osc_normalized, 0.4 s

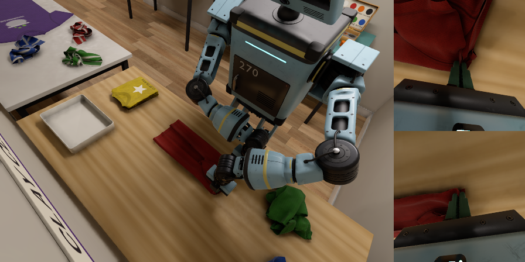R 326 152 22, 14 -4 -99, -1 100 -4, 4. L 459 141 21, -5 -5 -100, 0 100 -5, 4. Base. Camera 831 268 844, -51 -37 -78, -68 73 10

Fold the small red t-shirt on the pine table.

[-0.002, -0.060, 0.124, 0.082, -0.033, 0.003, 1.00, 0.002, -0.055, 0.131, 0.086, 0.035, 0.002, 0.90, 0.000, 0.000, 0.000]
